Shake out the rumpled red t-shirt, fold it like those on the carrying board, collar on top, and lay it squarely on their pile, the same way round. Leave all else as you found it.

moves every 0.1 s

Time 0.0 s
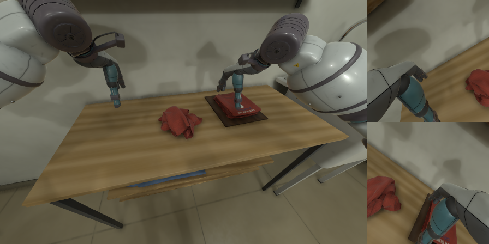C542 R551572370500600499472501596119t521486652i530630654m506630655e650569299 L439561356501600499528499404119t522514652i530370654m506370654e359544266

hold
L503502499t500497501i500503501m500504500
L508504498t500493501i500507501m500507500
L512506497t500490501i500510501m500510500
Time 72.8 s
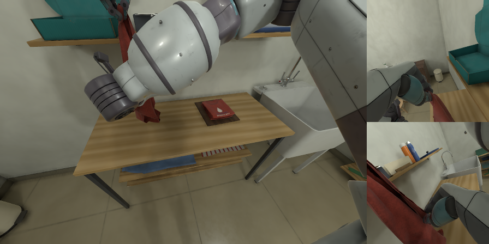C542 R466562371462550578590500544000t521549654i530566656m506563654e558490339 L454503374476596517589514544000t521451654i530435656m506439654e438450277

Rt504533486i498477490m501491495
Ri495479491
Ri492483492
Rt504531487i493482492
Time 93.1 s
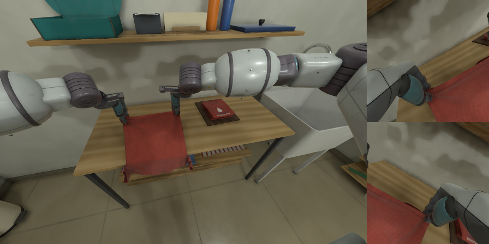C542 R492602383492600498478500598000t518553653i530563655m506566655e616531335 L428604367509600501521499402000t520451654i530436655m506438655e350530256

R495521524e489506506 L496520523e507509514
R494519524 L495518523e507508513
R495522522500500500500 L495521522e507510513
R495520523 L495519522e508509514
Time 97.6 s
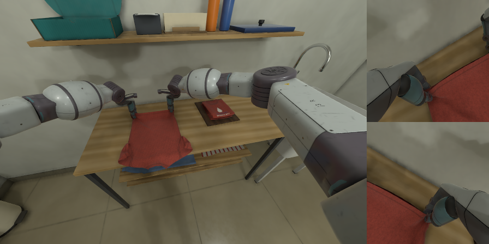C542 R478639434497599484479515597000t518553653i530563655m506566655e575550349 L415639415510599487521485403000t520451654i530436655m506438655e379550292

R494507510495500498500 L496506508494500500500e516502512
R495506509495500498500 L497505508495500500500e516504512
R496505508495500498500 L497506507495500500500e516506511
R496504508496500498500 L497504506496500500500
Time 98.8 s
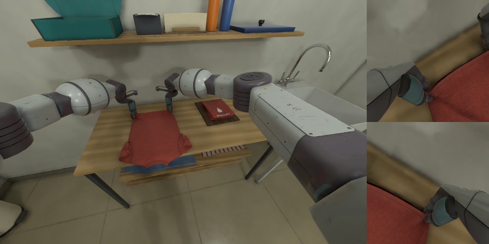C542 R475643439500596474479526594000t518553653i530564655m506566655e561555350 L413643419510597476521475406000t520451654i530436655m506438655e389553299

hold
Rt507527489i498481492m501489495 L500500500t504470488i498521491m500508495
Rt505512494i499496497m500499497 Lt503485494i499507497m500498498
Rt503487500i499514501m500516500 Lt501509498i499484501m500484500
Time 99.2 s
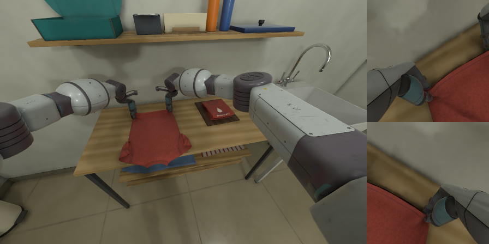C542 R475643439500596474479526594000t519552653i533563655m506567655e561555350 L413643420510597476521475406000t520451654i532436655m506436654e389553299

Rt504481500i497526500m500521499 Lt501522500i499474501m500479501
Rt504471501i498524499m500519499 Lt502527501i499477500m500482500
Rt501481501m500511500 Lt500518500i499485498m500486500
Rt499491500 Lt500506500i499495499
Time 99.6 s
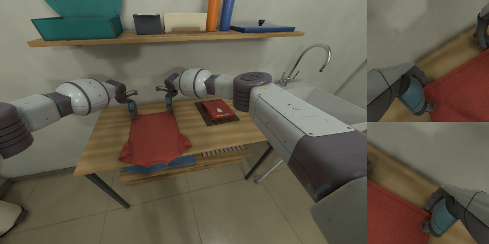C542 R475643439500596474479526594041t522527653i530589654m506589654e561555350 L413643420510597476521475406041t521474653i530411655m506414654e389553299

Ri500501500
Lt500499500
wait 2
R500499500
L500499501
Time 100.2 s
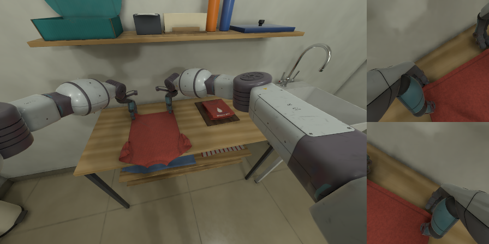C542 R475643439500596474479526594044t521526653i530590654m506590655e561555350 L413643420510597476521475406044t521474653i530409655m506410654e389553299

R500499501
R500499501 L500499501
R500499501 L499499501
R500498502 L499498501
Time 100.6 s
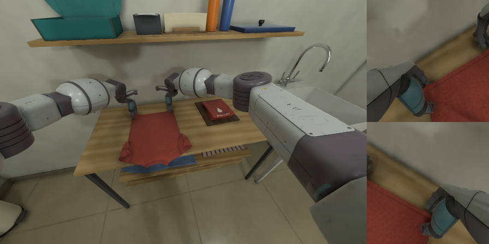C542 R475642440500596474479526594044t521526653i530590654m506590655e561555350 L413642420510597476521475406044t521474653i530409655m506410654e389553300

R499498502 L500498501
R499497502 L500497502
R500497502 L500496503
R500495503 L499495504
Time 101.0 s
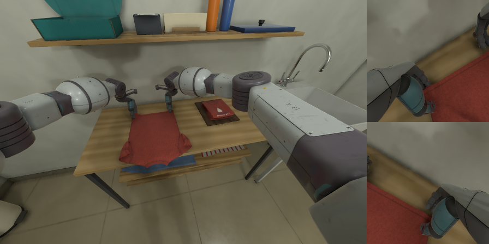C542 R475641441500596474479526594044t521526653i530590654m506590655e560554350 L412641421510597476521475406044t521474653i530409655m506410654e390553300

R499493504 L500493504
R499491505 L500490504
R499489504 L499489504
R499488502502500499500 L499488503501500500500
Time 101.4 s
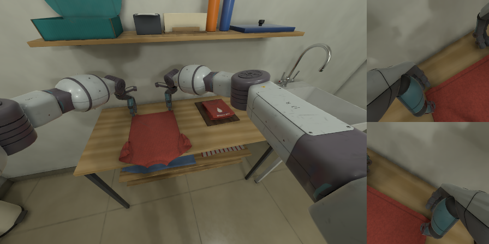C542 R475638442500596473479526594044t521526653i530590654m506590655e558553350 L412638422510597476521474406044t521474653i530409655m506410654e391552301

R498487500505499499500 L499487500503500502500
R497486498507499500500 L498486497506500504500e485484492
R496484495507500500500 L498485496507501504500
R494483494507500499500 L497482495507501503500
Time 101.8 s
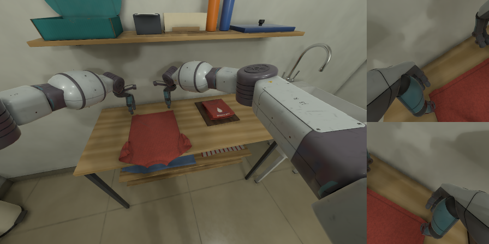C542 R473631442501598482479518596044t521526653i530590654m506590655e563548350 L411631422506598483522483404044t521474653i530409655m506410654e386546298

R492480494508500499500e509481500 L496482494507500503500
R492484494507499500500 L495483494506500503500
R496490496 L498491496
R500498499
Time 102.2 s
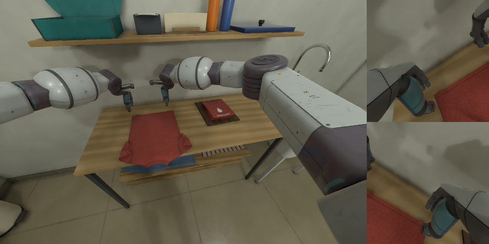C542 R471624440502600492478508597044t521526653i530590654m506590655e566542351 L410624421502600492522492403044t521474653i530409655m506410654e380541293

hold
hold
hold
hold
